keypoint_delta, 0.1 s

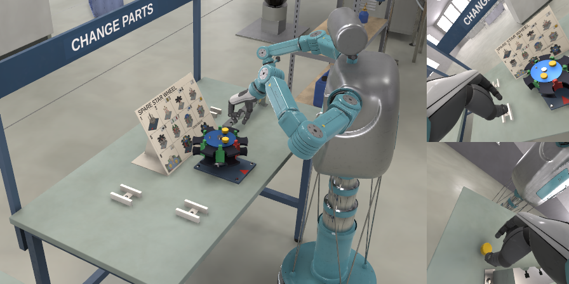R 331 1290 2447, 0 100 0, 49 0 -87, 26, tips 15 19 124, 16 75 126, 6 44 74. L 105 1001 1710, 0 100 0, 96 0 -26, 6, tips 15 -32 124, 16 -62 125, 6 -44 74. Base. Camera 1348, 1 54 84, 100 -1 0

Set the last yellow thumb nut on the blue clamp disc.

R500508499502500496498500504t500500501m500500500 L500500500505500499496500501t500500500i500500500m500500499 B500500500
